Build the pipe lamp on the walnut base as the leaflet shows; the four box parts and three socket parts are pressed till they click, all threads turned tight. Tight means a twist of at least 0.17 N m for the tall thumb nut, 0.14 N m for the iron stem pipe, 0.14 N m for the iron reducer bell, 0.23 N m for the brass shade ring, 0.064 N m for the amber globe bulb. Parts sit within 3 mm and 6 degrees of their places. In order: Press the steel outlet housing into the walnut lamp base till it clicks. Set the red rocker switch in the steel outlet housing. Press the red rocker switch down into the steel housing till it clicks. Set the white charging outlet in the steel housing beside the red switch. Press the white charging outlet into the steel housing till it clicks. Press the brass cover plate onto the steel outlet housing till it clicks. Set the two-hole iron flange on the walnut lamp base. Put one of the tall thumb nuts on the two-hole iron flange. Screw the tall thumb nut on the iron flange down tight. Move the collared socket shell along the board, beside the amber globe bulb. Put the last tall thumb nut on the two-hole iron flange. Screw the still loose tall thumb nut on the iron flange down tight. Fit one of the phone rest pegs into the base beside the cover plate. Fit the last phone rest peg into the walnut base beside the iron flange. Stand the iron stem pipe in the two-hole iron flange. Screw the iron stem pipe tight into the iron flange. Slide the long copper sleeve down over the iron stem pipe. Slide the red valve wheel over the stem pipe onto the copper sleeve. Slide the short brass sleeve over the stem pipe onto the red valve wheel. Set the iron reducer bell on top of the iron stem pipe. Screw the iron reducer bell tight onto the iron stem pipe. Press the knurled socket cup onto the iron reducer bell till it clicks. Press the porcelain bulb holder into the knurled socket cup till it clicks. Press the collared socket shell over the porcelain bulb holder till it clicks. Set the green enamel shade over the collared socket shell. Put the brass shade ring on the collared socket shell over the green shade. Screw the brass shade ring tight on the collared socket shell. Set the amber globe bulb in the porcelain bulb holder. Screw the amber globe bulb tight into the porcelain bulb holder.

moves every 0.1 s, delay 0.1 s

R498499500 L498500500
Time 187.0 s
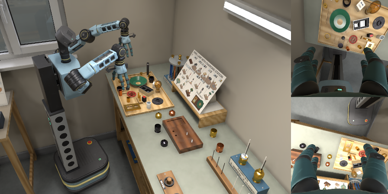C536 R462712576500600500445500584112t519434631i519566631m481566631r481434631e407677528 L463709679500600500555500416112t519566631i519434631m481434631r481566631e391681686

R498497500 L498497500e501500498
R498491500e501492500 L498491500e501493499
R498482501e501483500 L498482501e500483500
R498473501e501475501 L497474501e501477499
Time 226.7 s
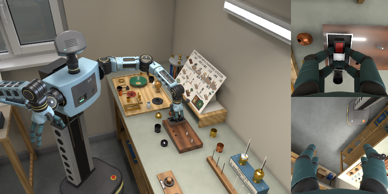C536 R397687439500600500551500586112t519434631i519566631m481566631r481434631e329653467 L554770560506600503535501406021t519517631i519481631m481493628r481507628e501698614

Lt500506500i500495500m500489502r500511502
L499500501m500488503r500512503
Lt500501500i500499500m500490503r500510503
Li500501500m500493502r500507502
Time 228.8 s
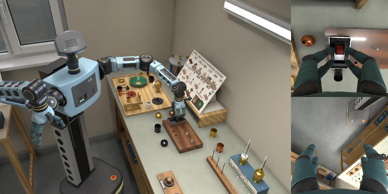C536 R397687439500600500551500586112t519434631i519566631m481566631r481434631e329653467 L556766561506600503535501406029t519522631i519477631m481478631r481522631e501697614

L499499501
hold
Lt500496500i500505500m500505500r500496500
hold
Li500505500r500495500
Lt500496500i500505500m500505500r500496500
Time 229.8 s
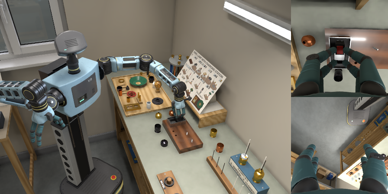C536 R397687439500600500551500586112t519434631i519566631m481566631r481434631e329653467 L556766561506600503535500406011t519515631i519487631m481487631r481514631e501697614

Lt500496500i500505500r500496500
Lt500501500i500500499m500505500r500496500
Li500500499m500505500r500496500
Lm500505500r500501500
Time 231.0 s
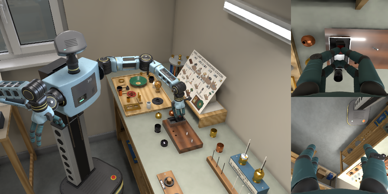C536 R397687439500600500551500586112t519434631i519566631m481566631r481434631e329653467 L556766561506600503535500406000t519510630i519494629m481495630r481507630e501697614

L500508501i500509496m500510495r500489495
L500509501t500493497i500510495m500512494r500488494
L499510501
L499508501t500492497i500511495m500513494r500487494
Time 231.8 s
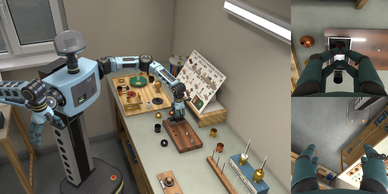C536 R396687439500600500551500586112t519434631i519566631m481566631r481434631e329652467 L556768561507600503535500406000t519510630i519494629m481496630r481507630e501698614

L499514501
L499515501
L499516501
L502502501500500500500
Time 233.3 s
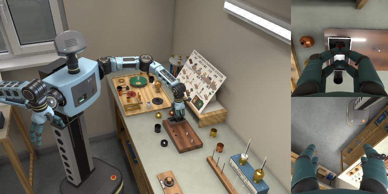C536 R397687439500600500551500586112t519434631i519566631m481566631r481434631e329652467 L557768561507600503535500406000t519509630i519494629m481496630r481507630e501698614

L499510501
L499512501
L499513501
L499514501
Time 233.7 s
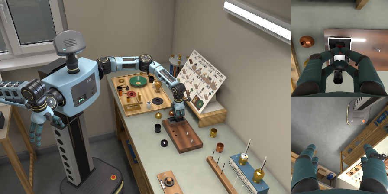C536 R396687439500600500551500586112t519434631i519566631m481566631r481434631e329652467 L556768561508600503535500406000t519509630i519494629m481496630r481507630e501698614

L499516501
L499517501
L499518501
L499519501
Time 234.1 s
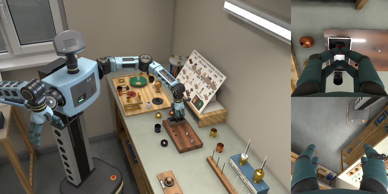C536 R396687439500600500551500586112t519434631i519566631m481566631r481434631e329652467 L556768561509600503535500406000t519509629i519494629m481496630r481507630e501698614

L500520501
L500520501
hold
hold
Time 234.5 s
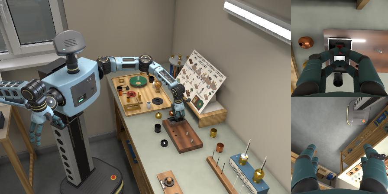C536 R396687439500600500551500586112t519434631i519566631m481566631r481434631e329653467 L557770561509600503535500406000t519509629i519493629m481496630r481507630e501699614

hold
L499514500i500513495
L499508500t500497499i500508497m500508496r500492496
L498499501t500509502i500493501m500492500r500507500
L497488505499499503500t500522502i500477502m500475501r500523501
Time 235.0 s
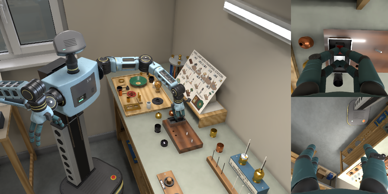C536 R396687439500600500551500586112t519434631i519566631m481566631r481434631e329653467 L557770561509600503535500406000t519509629i519493629m481495630r481507630e501699613

L495477513499497502500t500525502i500472502m500471501r500527501
L490474532499493501500t500521501
L482479550500490501500t500509500
L479486566500486501500i500495500
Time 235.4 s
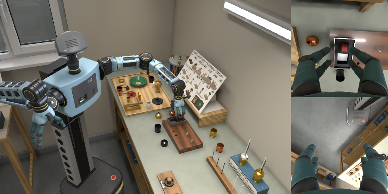C536 R397687439500600500551500586112t519434631i519566631m481566631r481434631e329653467 L555764567507600503539500408049t519534631i519468631m481469631r481532631e500697619

L477491574500484501500
L478492578500483501500
L477493579500482502500
L476492579499481502500
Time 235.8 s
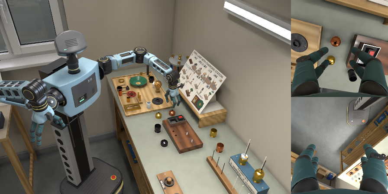C536 R397687439500600500551500586112t519434631i519566631m481566631r481434631e329653467 L548760591506600504555500416053t519535631i519466631m481466631r481534631e491695638

L476492579499480502500
L475492579499480501500
L476493579500480501500
L476493579500480501500
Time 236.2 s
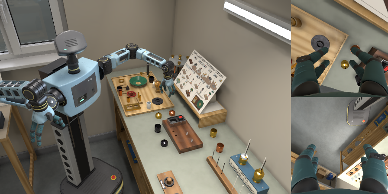C536 R397687439500600500551500586112t519434631i519566631m481566631r481434631e329653467 L540758616504600503572499431053t519535631i519466631m481466631r481534631e476696654

L476494579500480502500e455505523
L476495579500480502500e456506519
L476497579500480501500e461507515
L476498578500481501500e463504512
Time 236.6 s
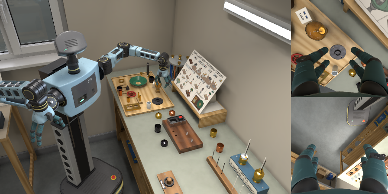C536 R397687439500600500551500586112t519434631i519566631m481566631r481434631e329653467 L533756643502600503586500449053t519535631i519466631m481466631r481534631e460697663

L476500577499482501500e468503509
L478502572499484501500e476502506
L480506565500486501500e483502504
L485516549500488500500e491502502
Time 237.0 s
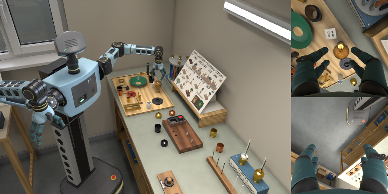C536 R397687439500600500551500586112t519434631i519566631m481566631r481434631e329653467 L525757670500600501595500469053t519535631i519466631m481466631r481534631e448699666

L489526534500490500500e496503501
L494532518500493500500e500505499
L497533508
L499527501
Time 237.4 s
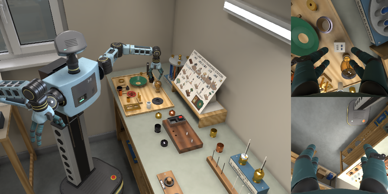C536 R397686439500600500551500586112t519434631i519566631m481566631r481434631e329652467 L522766679500600500598500478053t519535631i519466631m481466631r481534631e447700666

L499521500500500500500
L499512499
hold
hold
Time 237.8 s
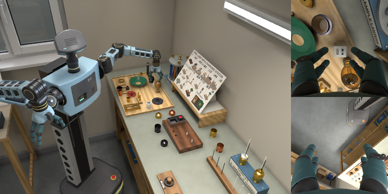C536 R397687439500600500551500586112t519434631i519566631m481566631r481434631e329652467 L522772679500600500598500478053t519535631i519466631m481466631r481534631e448700666

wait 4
L500500499
hold
hold
L500499499
hold
hold
L499507499500499500500
L499516499
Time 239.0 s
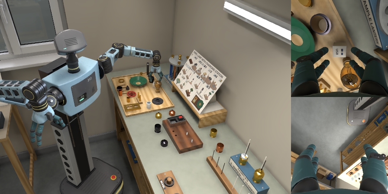C536 R397687439500600500551500586112t519434631i519566631m481566631r481434631e329652467 L522772679500600500598500478053t519535631i519466631m481466631r481534631e449700666

L499521499
L499521499
L499515500
L499509500
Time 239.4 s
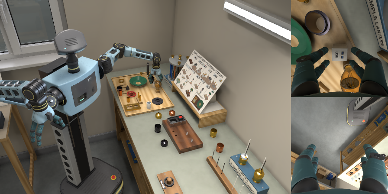C536 R397687439500600500551500586112t519434631i519566631m481566631r481434631e329652467 L522778678499600500598500479053t519535631i519466631m481466631r481534631e451701665

L499504500500500499500
hold
L499500499
hold
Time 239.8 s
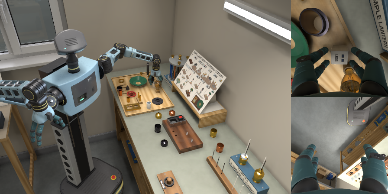C536 R397687439500600500551500586112t519434631i519566631m481566631r481434631e329652467 L522780678500600500598500479053t519535631i519466631m481466631r481534631e451701665

hold
Lt500488500i500512500m500512500r500488500
hold
Lt500488500i500512500m500512500r500488500
Lt500497499i500506499m500506499r500494499
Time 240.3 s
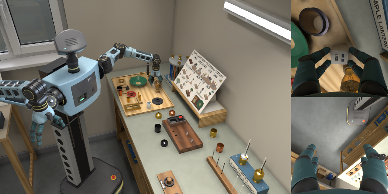C536 R397687439500600500551500586112t519434631i519566631m481566631r481434631e329652467 L522780678500600500598500479039t519527631i519472631m481472631r481528631e451701665

Lt500491497i500515496m500515496r500486496
Lt500485494i500525491m500524491r500477491
Lm500524491r500476491
hold
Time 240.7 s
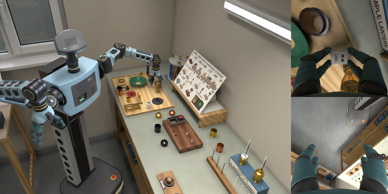C536 R397687439500600500551500586112t519434631i519566631m481566631r481434631e329652467 L522780678500600500598500479036t519526630i519473631m481474631r481526631e451701665

Lr500477492
hold
L499494500t499486496
L499487500
L499477500
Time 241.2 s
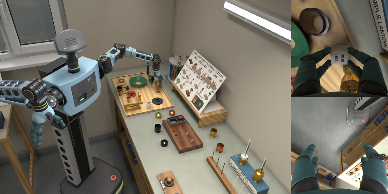C536 R397687439500600500551500586112t519434631i519566631m481566631r481434631e329652467 L522779678500600500598500479036t519526630i519474631m481474631r481526631e450700666

L500466499e492499502
L500456499e491499502
L499450499e492498502
L499449499e494497501
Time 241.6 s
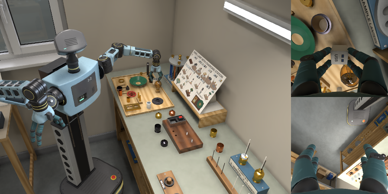C536 R397687439500600500551500586112t519434631i519566631m481566631r481434631e329652467 L522768678501600500598499479036t518526630i519474631m481474631r481526631e448700666

L499453500
L500459500
L500467500
L499476499
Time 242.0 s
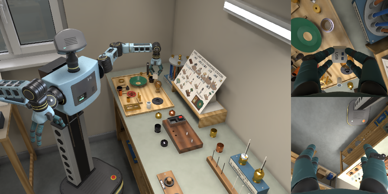C536 R397687439500600500551500586112t519434631i519566631m481566631r481434631e329651467 L522752679501600500598499479024t518520629i519480629m481474631r481526631e446698666

hold
L499494499
hold
hold
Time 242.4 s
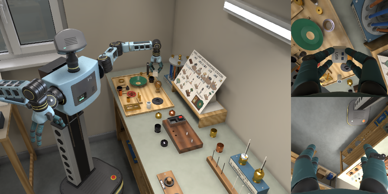C536 R397687439500600500551500586112t519434631i519566631m481566631r481434631e329651467 L522749678500600500598500479024t518520629i519480629m481474631r481526631e447698666

hold
B502497500
B508490500
B517479500
B526468500
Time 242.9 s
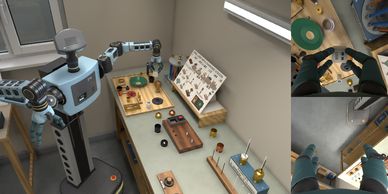C536 R397686438500600499551500586112t519434631i519566631m481566631r481434631e329651462 L522749677500600499598499479024t518520629i519480629m481474631r481526631e447698661

B533459499
B537453499
B539450499
B539451500
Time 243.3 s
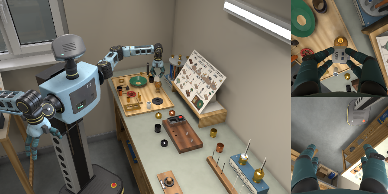C536 R400687413500600500551500586112t519434631i519566631m481566631r481434631e332651438 L526749652500600500598500479024t518520629i519480629m481474631r481526631e450698638

B536456499
B530463499
B522472499
B514483500
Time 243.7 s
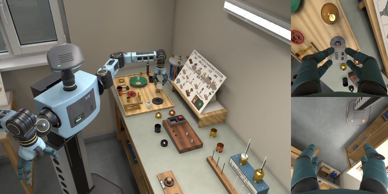C536 R403687392500600500552500586112t519434631i519566631m481566631r481434631e334651422 L529748631500600500598500478024t518520629i519480629m481474631r481526631e453698621

hold
hold
hold
hold
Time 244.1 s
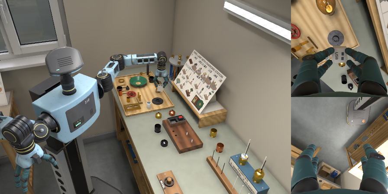C536 R403687388500600500552500586112t519434631i519566631m481566631r481434631e335651416 L529749626500600500598500478024t518520629i519480629m481474631r481526631e454698615

hold
hold
hold
hold
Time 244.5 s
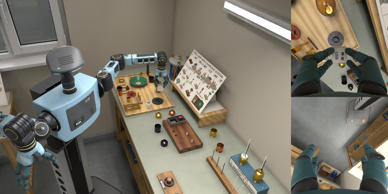C536 R404687388500600500552500586112t519434631i519566631m481566631r481434631e335651416 L530749626500600500598500478024t518520629i519480629m481474631r481526631e454698615

hold
hold
hold
hold
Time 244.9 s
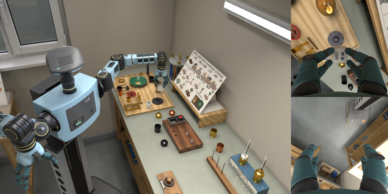C536 R404687388500600500552500586112t519434631i519566631m481566631r481434631e335651416 L530749627500600500598500478024t518520629i519480629m481474631r481526631e454698615

L501500491500499500500
L504501483500497500500
L507503471500495500500
L510504461500492500500
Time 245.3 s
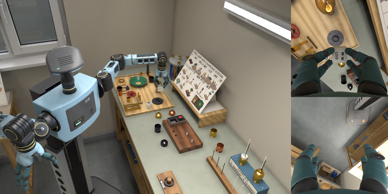C536 R404687388500600500552500586112t519434631i519566631m481566631r481434631e335651416 L530749625500600500598500479024t518520629i519480629m481474631r481526631e454698615

L513505450500489500500
L516506440500486500500
L519507431500484500500e525499493
L520508425500482500500e531499490
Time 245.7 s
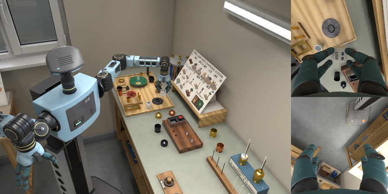C536 R404687388500600500552500586112t519434631i519566631m481566631r481434631e335651416 L534751610500600500600500491024t518520629i519480629m481474631r481526631e458697614

L520509423499481500500
L520508424499481500500
L519508428499482500500
L517507434499484500500
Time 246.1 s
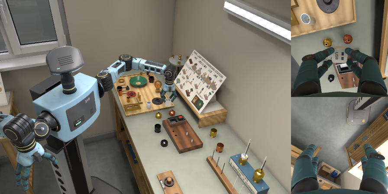C536 R404687388500600500552500586112t519434631i519566631m481566631r481434631e335651416 L541754585500600501599500512024t518520629i519480629m481474631r481526631e469696610

L515507442499487499500
L513508450500489499500
L509512463500491499500
L505516476500493500500
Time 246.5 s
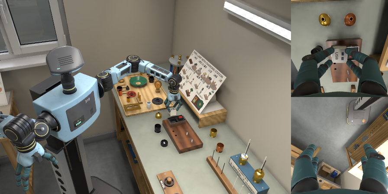C536 R404687388500600500552500586112t519434631i519566631m481566631r481434631e335651416 L548757563500600501596500529024t518520629i519480629m481474631r481526631e484694602

L502518488
L500516496
L500510499
hold
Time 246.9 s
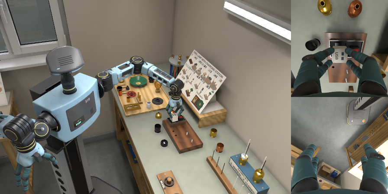C536 R404687388500600500552500586112t519434631i519566631m481566631r481434631e335651416 L549763559499600501594500534024t518520629i519480629m481474631r481526631e486694600

L499501500
hold
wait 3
L498499501
hold
